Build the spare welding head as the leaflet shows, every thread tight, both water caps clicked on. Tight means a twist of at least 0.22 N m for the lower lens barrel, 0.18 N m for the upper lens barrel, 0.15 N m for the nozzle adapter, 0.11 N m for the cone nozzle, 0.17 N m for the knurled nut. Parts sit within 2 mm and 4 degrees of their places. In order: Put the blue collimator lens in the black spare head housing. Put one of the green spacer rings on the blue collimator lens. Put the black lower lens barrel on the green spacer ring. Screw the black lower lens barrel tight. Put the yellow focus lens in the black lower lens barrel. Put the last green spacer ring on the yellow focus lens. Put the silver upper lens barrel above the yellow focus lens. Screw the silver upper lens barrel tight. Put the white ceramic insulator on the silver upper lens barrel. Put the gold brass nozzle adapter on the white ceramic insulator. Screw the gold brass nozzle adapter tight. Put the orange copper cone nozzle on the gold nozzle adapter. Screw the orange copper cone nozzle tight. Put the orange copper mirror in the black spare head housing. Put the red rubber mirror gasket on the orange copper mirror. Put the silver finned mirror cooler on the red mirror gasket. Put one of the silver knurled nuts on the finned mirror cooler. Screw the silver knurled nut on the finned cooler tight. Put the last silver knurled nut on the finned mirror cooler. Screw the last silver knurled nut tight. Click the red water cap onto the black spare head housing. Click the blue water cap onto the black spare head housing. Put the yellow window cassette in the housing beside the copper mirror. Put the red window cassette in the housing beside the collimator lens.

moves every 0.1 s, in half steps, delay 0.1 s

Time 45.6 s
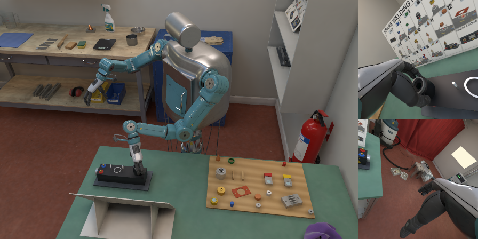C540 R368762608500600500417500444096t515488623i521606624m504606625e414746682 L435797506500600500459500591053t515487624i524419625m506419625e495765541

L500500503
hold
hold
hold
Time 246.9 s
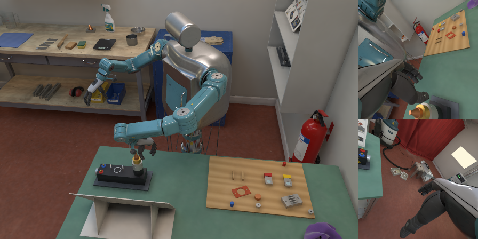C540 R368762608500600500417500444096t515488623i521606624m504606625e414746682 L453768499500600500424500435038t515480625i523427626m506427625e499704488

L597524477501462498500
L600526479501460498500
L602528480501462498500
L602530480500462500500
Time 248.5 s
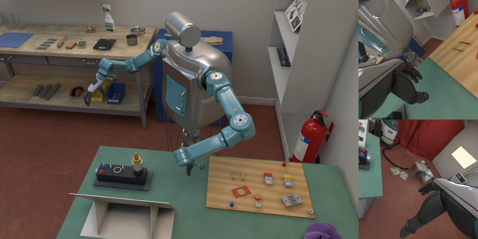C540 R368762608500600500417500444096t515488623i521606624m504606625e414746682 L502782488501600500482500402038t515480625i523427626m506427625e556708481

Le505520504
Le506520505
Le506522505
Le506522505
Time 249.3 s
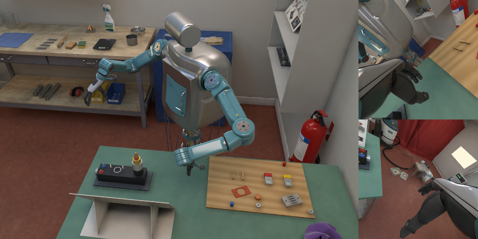C540 R368762608500600500417500444096t515488623i521606624m504606625e414746681 L502782488501600500482500402038t515480625i523427626m506427625e559717483

Le501530508
Le504534511
Le503538512
Le499542514
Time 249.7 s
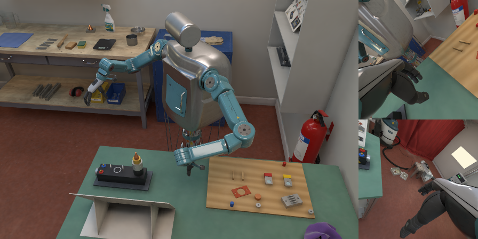C540 R368762608500600500417500444096t515488623i521606624m504606625e414746681 L502782488500600500483500402038t515480625i523427626m506427625e559724485

Le496546518
L500500500500500500500e494550521
Le490554523
Le490546520
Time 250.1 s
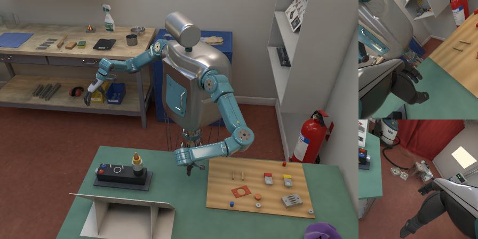C540 R368762608500600500417500444096t515488623i521606624m504606625e414746682 L502782488500600500483500402038t515480625i523427626m506427625e559733488

hold
hold
hold
L522504497500492500500e531478499
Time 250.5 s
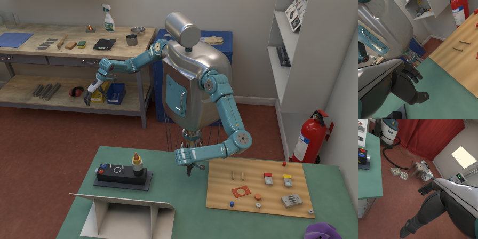C540 R368762608500600500417500444096t515488623i521606624m504606625e414747681 L502782488500600500483500402038t515480625i523427626m506427625e557739491

L549508492500482500500
L569512490500476500500
L574512489500472500500e578448517
L574512489500472500500e573476534
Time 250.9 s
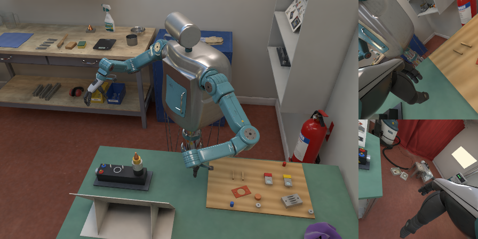C540 R368762608500600500417500444096t515488623i521606624m504606625e414747681 L511783487501600500494500400038t515480625i523427626m506427625e568732492

L581514487500470500500e568506550
L591518487500468500500e566514559
L597516487500466500500e564500558
L598516485500464497500e557498560
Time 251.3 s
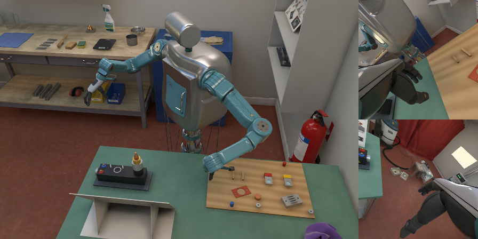C540 R368762608500600500417500444096t515488623i521606624m504606625e414747682 L528786484499600500516500401038t515480625i523427626m506427625e583730501

L599516483500464497500e546510561
L599518483501464498500e537514559
L599518486501464498500e532510553
L599518486500464497500
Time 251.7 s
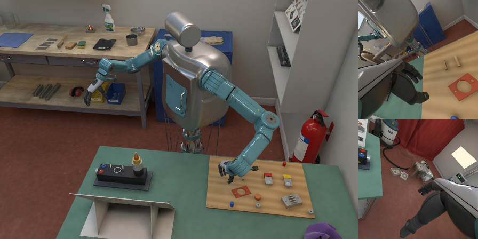C540 R368762608500600500417500444096t515488623i521606624m504606625e414746682 L549789481499600500542500409038t515480625i523427626m506427625e593732514

L598518485498464499500
L598520485498464499500
L599524486501466498500
L594528487501468498500
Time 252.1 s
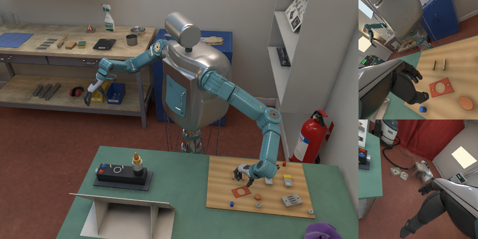C540 R368762608500600500417500444096t515488623i521606624m504606625e414747681 L570793477500600500564500423038t515480625i523427626m506427625e598733523

L578532487498468499500
L556536490498468499500
L531532493500474497500
L512522497500484497500
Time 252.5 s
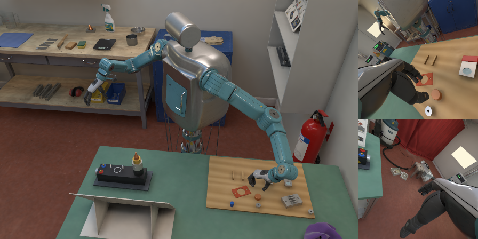C540 R368762608500600500417500444096t515488623i521606624m504606625e414747681 L587800475499600500581500441038t515480625i523427626m506427625e598734524

L503512500498492499500
hold
L500500500500500500500
hold
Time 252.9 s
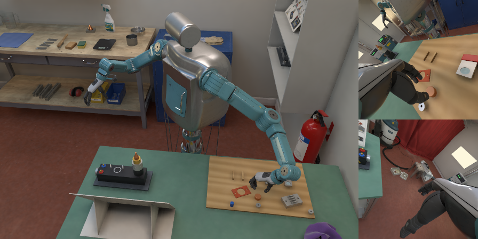C540 R368762608500600500417500444096t515488623i521606624m504606625e414747681 L589803475500600500585500448038t515480625i523427626m506427625e598736524

hold
hold
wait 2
L497520498
L495540496
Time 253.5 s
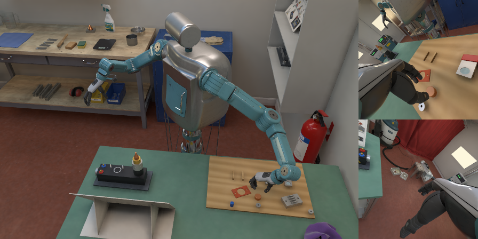C540 R368762608500600500417500444096t515488623i521606624m504606625e414747681 L589803475500600500585500448038t515480625i523427626m506427625e598736524

L495550496
L497550498
L498540499
L500526500
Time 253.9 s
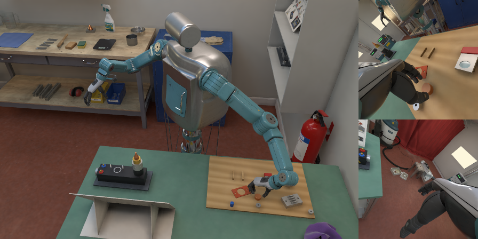C540 R368762608500600500417500444096t515488623i521606624m504606625e414747681 L588812474500600500585500448038t515480625i523427626m506427625e594740521

L502512501
hold
hold
hold
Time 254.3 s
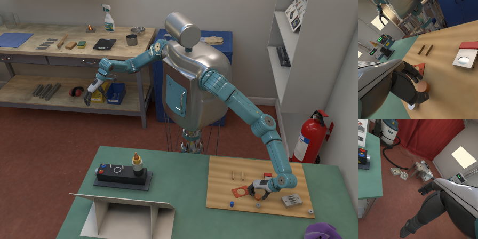C540 R368762608500600500417500444096t515488623i521606624m504606625e414747681 L588816474500600500585500448038t515480625i523427626m506427625e592741520

L501502498t500493500i500506500m500505500
hold
L500502500t500493500i500506500m500505500
L500502500t500494500i500501500m500505500
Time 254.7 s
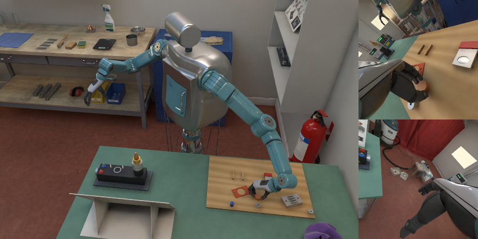C540 R368762608500600500417500444096t515488623i521606624m504606625e414747681 L588816474500600500585500448028t515474625i523431626m506431625e592741520

L500504500t500499500m500505500
L500504500t500498499i500503499m500500499
L500504500t500492498i500506499m500502499
L498502499t501485496i499508498m500505498
L484488501500498500500t501485496i499508498m500506498
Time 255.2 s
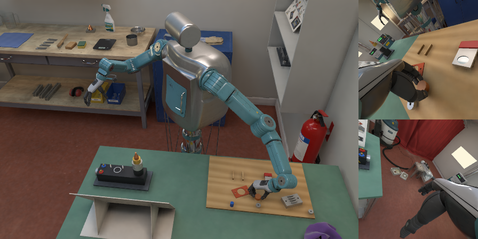C540 R368762608500600500417500444096t515488623i521606624m504606625e414747681 L588817474500600500585500448026t515474625i524432626m506433625e592741520

L464474500500494500500t501484496i499508498m500506498e518492522
L433470501500490500500i499509498m500507498
L406472503500486500500t502484496
L394472503500484500500
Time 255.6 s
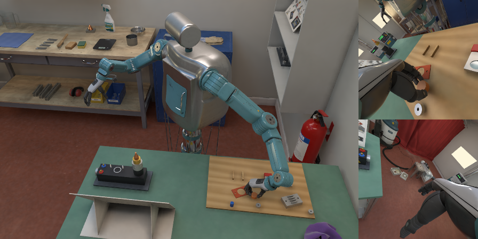C540 R368762608500600500417500444096t515488623i521606624m504606625e414747681 L580813474501600500587499451025t515472625i524433626m506433625e594741524

L392472502500484503500
L392472502500482503500
L391472504500480503500
L391470504499480502500
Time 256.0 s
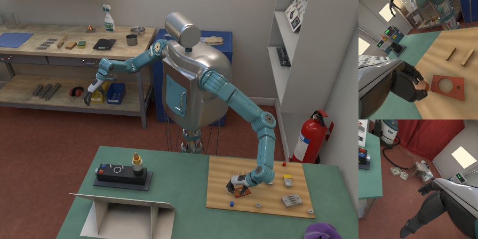C540 R368762608500600500417500444096t515488623i521606624m504606625e414747681 L558807475501600500593499462024t515472625i524433626m506433625e594744528

L392470502500480500500
L392468502502478501500
L394466503500478503500
L394464506499480502500
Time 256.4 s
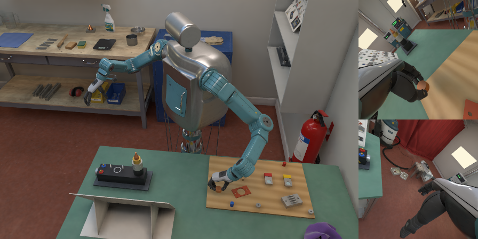C540 R368762608500600500417500444096t515488623i521606624m504606625e414747681 L535801475501600500597499477024t515472625i524433626m506433625e591747527

L394464506499480502500
L393466508500480503500
L393472508500480503500
L393476511499480502500
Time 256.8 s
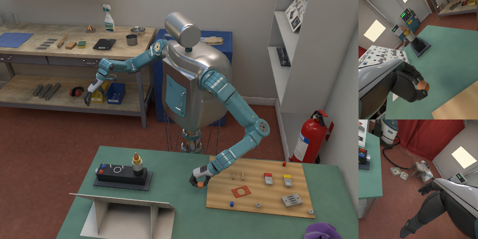C540 R368762608500600500417500444096t515488623i521606624m504606625e414747681 L512793477501600500600499491024t515472625i524433626m506433625e585750521

L392480512499480502500
L391484514502482501500
L391488514502482501500
L389490515499480502500
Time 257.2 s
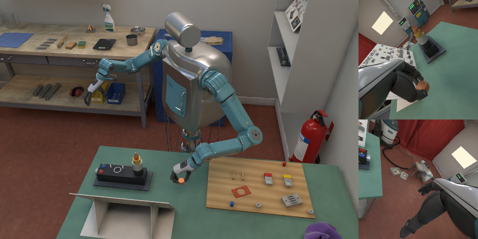C540 R368762608500600500417500444096t515488623i521606624m504606625e414747681 L489789479501600500600499505024t515472625i524433626m506433625e574753512

L390492518499480502500e404536483
L390488518499482502500e395536492
L391484516500482500500
L392480518500482500500
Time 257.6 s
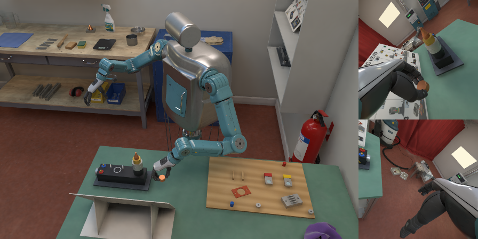C540 R368762608500600500417500444096t515488623i521606624m504606625e414747681 L465787483501600500598499519024t515472625i524433626m506433625e554760507

L393476521500480503500
L394468522499480502500
L398466524499480502500
L398474530499478502500
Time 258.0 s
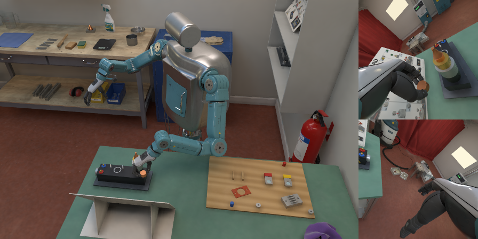C540 R368762608500600500417500444096t515488623i521606624m504606625e414747681 L442782487501600500594499533024t515472625i524433626m506433625e530762507

L399488538500476500500
L406510549500476500500
L417532557499476502500e433496544
L430552564499478502500e452494529
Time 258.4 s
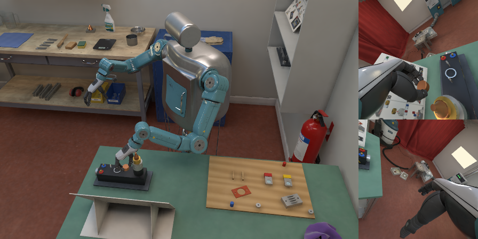C540 R368762608500600500417500444096t515488623i521606624m504606625e414747681 L421780495501600500587499549024t515472625i524433626m506433625e508760513

L442562561499482502500e465488513
L459556549499486502500t503484495m500507497e475490509
L475542536502490501500e485496513
L490526520502496501500
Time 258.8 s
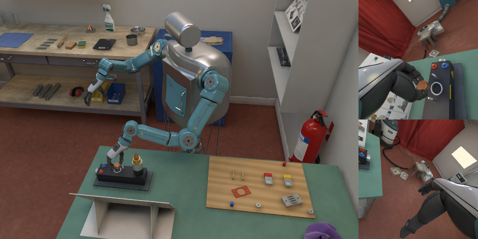C540 R368762608500600500417500444096t515488623i521606624m504606625e414746681 L408791507501600499579500561024t515472625i524433626m506433625e499758518

hold
hold
hold
hold
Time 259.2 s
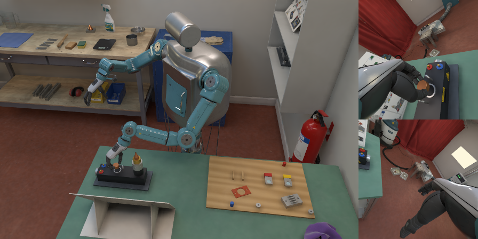C540 R368762608500600500417500444096t515488623i521606624m504606625e414746681 L407794510500600500578500562024t517472624i524433626m506434625e498758519

hold
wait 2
L502516501502500501500
L503530502
L504530501502500501500
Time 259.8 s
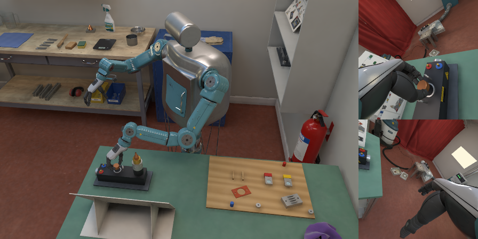C540 R368762608500600500417500444096t515488623i521606624m504606625e414746681 L407796510500600501578500562024t517472624i524433626m506434625e499759520

L500520500500500503500
L500516500
L500514500t500484495i498510497
L500508500
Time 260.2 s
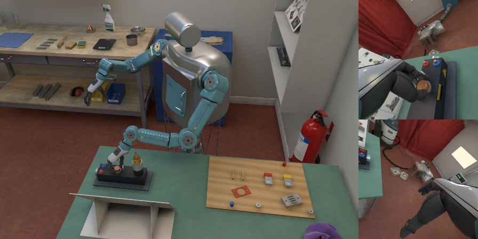C540 R368762608500600500417500444096t515488623i521606624m504606625e414746681 L407801510499600501578501562024t517472624i524433626m506434625e500760521

hold
hold
L500502500500504500500t501492498i499504499m500503499
L500502500500506500500t501500500i501500500m500501500
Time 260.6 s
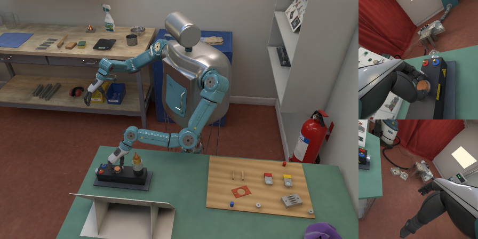C540 R368762608500600500417500444096t515488623i521606624m504606625e414746681 L407801510498600501578501562024t516473624i524433625m506434625e500760521

Lt500501500i500499500m500499500
Lt500501500i500498500m500498500
Lt500502500i499498500m500497500
Lt500502500i500497500m500497500
Lt500504500i500497500m500496500
Lm500498500
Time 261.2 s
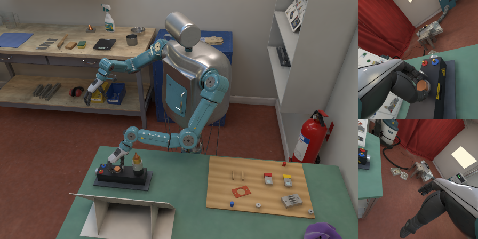C540 R368762608500600500417500444096t515488623i521606624m504606625e414746681 L407802510498600501580501560031t516476624i524430626m506430625e501760520

L500498500t499502500
L500486500m500499500
L501474498
L501478498
L500492500
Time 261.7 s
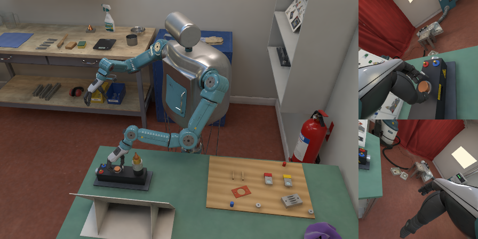C540 R368762608500600500417500444096t515488623i521606624m504606625e414746681 L407799510498600501580501560036t515479624i524428626m506428625e501760520

hold
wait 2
Lt500503501i500496501m500503499
Lt500512502i498485502m499516489
Lt500524501i495477501m499526471
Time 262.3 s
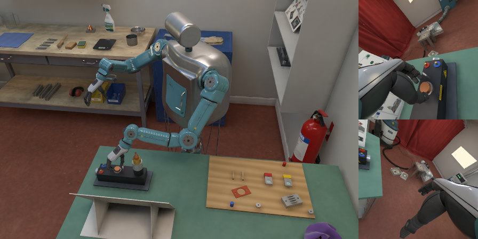C540 R368762608500600500417500444096t515488623i521606624m504606625e414746681 L407798510498600501580501560038t515480625i524426626m506429624e500760520

Lt500527499i493474498m500523460
Lt500522497i494480496m501513465
Li496489497
Lm500502492
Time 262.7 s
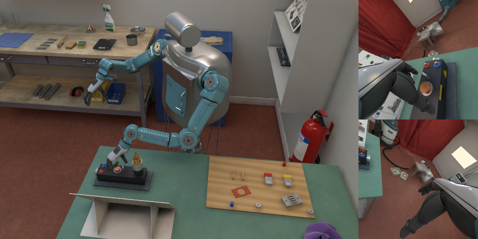C540 R368762608500600500417500444096t515488623i521606624m504606625e414746681 L407798510498600501580501560068t515509624i517397625m506456582e500760520

Lm500500494
L503496500t500495501i499502500m500500496
L513480500500498500500t500489501i499507501
L527458498500494500500t500485500i499512501
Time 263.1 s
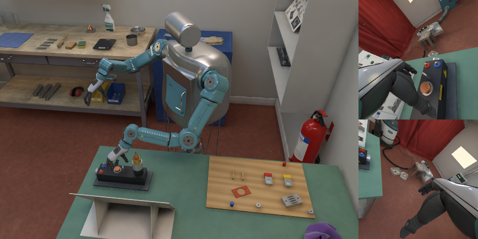C540 R368762608500600500417500444096t515488623i521606624m504606625e414746681 L408797510498600501580501560068t515509624i515396624m506456575e501760520

L544434496500490500500t500487497i500515497
L555420497501486498500t500489491i500514492
L562414495500482497500t500495493i500508493
L565416495500480497500t500498495i500504492
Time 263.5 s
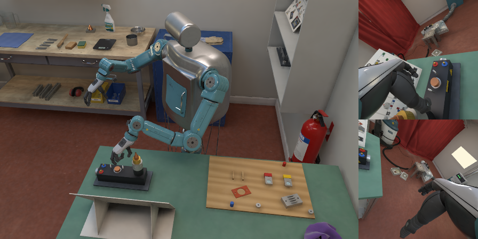C540 R368762608500600500417500444096t515488623i521606624m504606625e414746681 L418783509498600501575501567041t515492619i515415620m506457575e505760517

L570424491500474497500t500498497i500500499e510492480
L575438488501470498500t500494498i501504500m500500499
L586466478501468498500t500497499i500501500
L595496470500470497500t500495499i501506498m500500498
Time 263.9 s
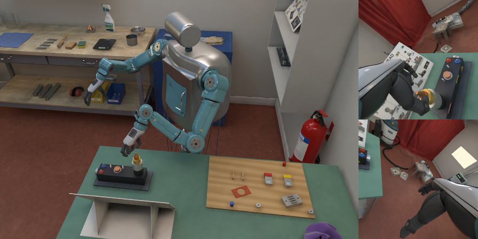C540 R368762608500600500417500444096t515488623i521606624m504606625e414746682 L433768507498600501560501580036t515488615i515418617m506457574e508760513

L598518465500476497500t501492499i501509497m500500497
L599528463500480497500t500490499i501510498m500500497
L598536465500482497500t499504498i499495499m500500502
L595538465500484497500
